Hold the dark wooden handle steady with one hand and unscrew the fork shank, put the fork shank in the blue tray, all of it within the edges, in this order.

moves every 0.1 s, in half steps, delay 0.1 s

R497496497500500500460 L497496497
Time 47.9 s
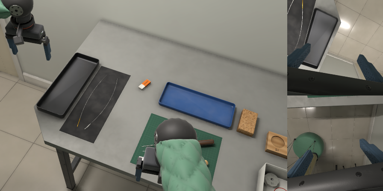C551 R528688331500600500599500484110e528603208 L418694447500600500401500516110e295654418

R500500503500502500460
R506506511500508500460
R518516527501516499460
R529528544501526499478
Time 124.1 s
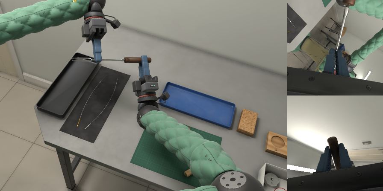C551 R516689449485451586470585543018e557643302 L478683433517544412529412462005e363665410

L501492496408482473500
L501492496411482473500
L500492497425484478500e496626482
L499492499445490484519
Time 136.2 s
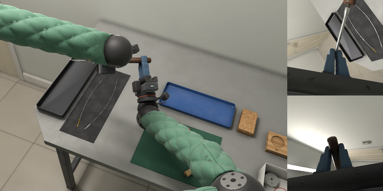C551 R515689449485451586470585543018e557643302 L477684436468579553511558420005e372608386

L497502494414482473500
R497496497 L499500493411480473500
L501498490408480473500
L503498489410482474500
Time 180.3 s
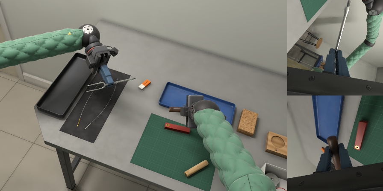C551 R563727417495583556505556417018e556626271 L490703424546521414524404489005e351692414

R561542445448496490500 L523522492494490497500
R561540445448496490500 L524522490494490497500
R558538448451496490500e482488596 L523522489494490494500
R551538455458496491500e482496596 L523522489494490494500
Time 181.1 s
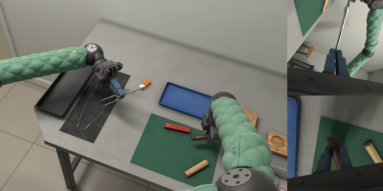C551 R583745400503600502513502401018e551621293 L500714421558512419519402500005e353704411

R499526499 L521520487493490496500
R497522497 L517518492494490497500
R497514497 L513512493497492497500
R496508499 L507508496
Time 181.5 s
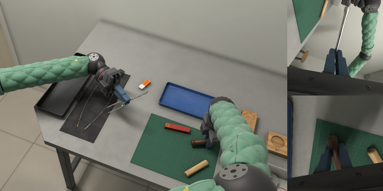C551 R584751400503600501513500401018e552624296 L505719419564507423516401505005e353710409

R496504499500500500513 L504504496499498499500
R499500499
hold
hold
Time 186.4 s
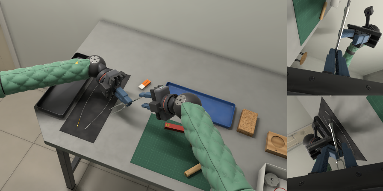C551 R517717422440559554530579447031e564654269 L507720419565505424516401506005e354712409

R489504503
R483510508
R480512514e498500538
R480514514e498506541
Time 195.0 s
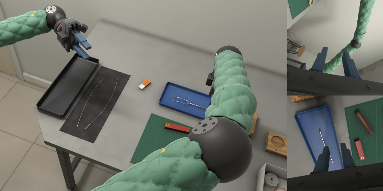C551 R585716424504600499465501406026e542614312 L469681441565506424515401506036e323692419

R503436452
R503450460
R502464473
R499476482
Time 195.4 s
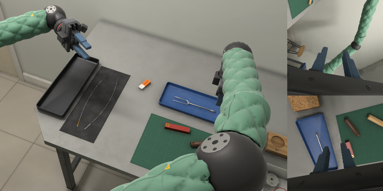C551 R586706416504600499465500406026e543609301 L469681441565505424515401506036e323692419

R497488491
hold
hold
hold
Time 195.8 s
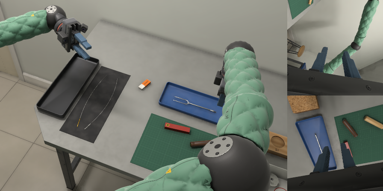C551 R586705415504600499465500406026e543609301 L469682441565505424515401506036e323692420

hold
R497494497
hold
R497496497
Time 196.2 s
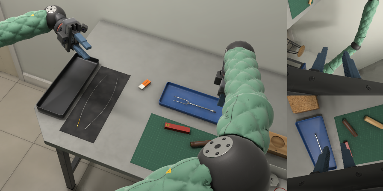C551 R586705415504600499465500406026e543609301 L469681441565505424515401506036e323692419

hold
hold
hold
hold
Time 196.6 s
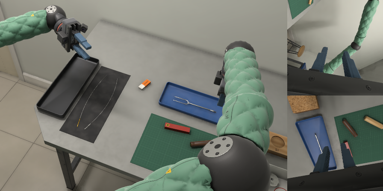C551 R586705415504600499465500406026e543609301 L469681441565505424515401506036e323692419

done
